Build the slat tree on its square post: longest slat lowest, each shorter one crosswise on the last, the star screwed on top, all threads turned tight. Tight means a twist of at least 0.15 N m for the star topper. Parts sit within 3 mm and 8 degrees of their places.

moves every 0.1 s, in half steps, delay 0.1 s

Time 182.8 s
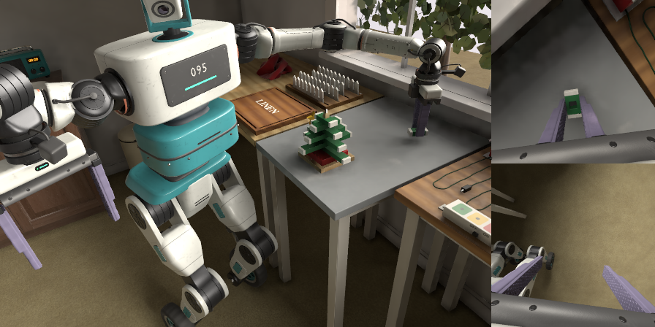C534 R412604359500600500431500428128e343551383 L618655508500600500495500400028e554581549

L401436481499482502500
L394438481499480502500
L394438481499478504500
L394438481499478504500
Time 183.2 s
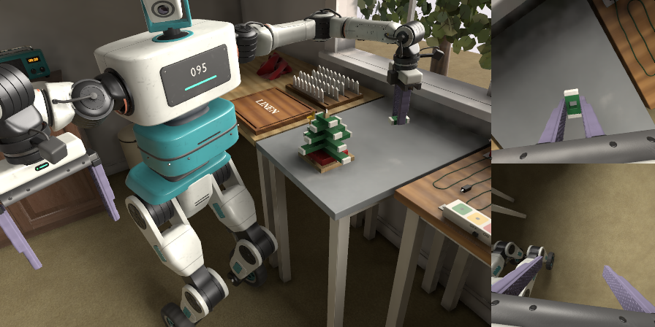C534 R412604359500600500431500428128e343551383 L601642505502600500505500400028e548576562

L394440481501478503500
L394438481501476503500
L395438479499476504500
L394442478499478504500
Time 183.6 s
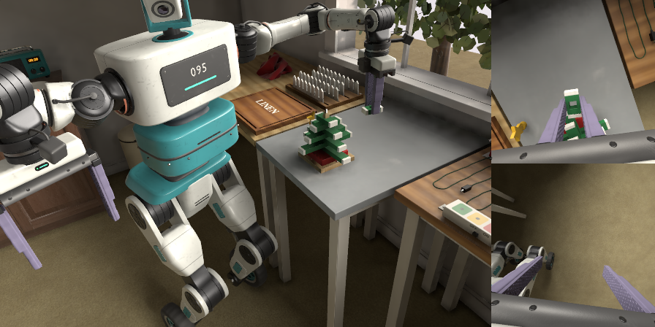C534 R412604359500600500431500428128e343551383 L575627501502600500524500403028e543572568

L393448480501478503500
L397464480501480503500
L406482482501484503500
L430496486501490503500
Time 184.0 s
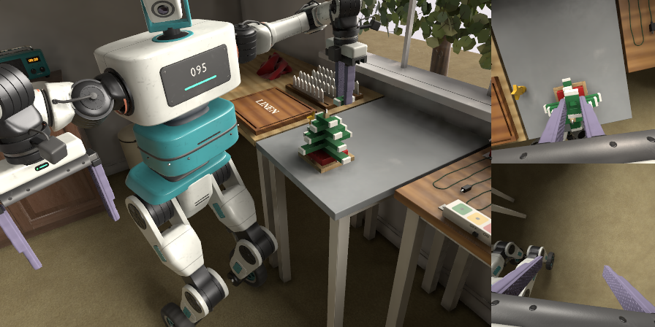C534 R412604359500600500431500428128e343551383 L553616497501600500539499408028e543571568

L454502490499494504500
L476502493
L491500496
L498500499500500500500
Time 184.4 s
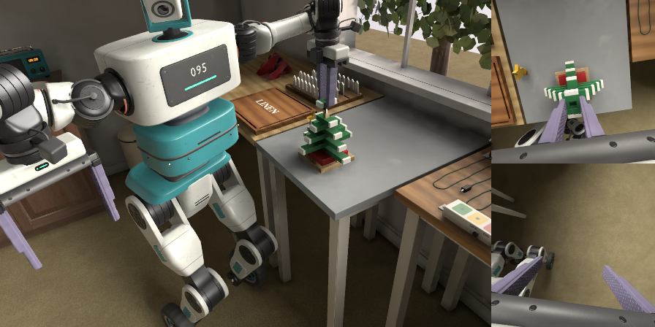C534 R412604359500600500431500428128e343551383 L542616495500600500544500410028e545571567

L500500500
L500502500
L501514498
L501526498500498500500
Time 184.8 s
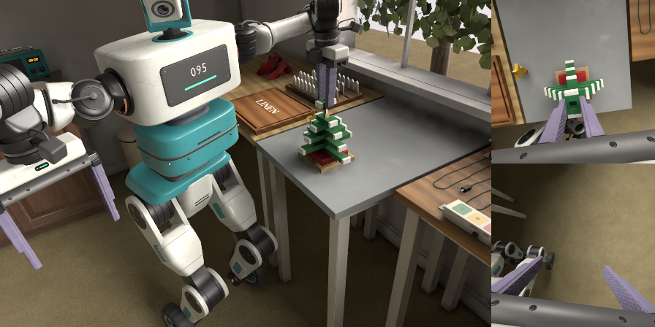C534 R412604359500600500431500428128e343551383 L542616495500600500544500410028e545571566

L500530500
L500530500
L500530500
L500528500
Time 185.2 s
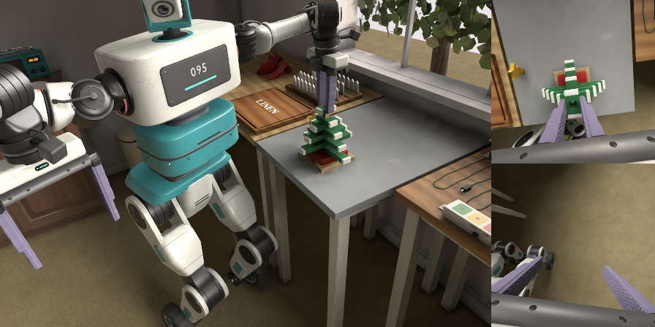C534 R412604359500600500431500428128e343551383 L542622495500600500545500411028e544572568

L500518500
hold
hold
L500502500500500500516
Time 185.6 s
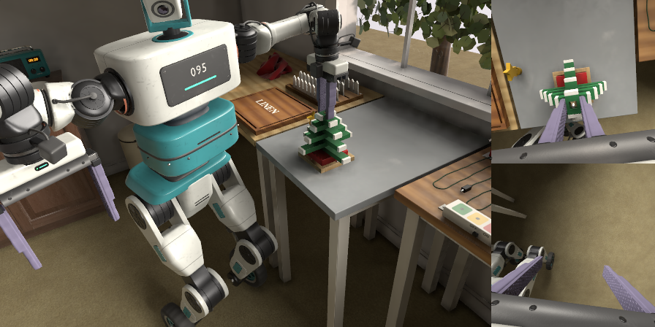C534 R412604359500600500431500428128e343551383 L542626495500600500545500411028e543572568

hold
hold
hold
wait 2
L499488502
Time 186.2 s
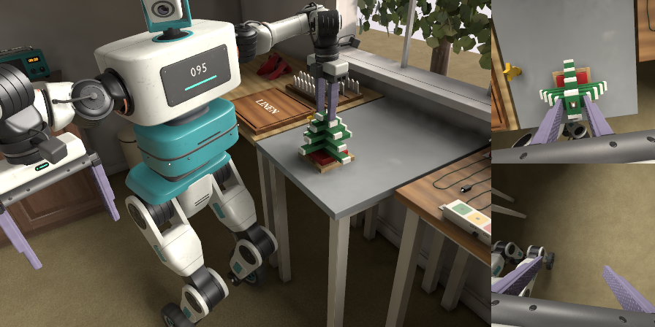C534 R412604359500600500431500428128e343551383 L542626495500600500545500411044e543572568

L499470502
L500456517500502500500
L497454547
L497472578500504500500
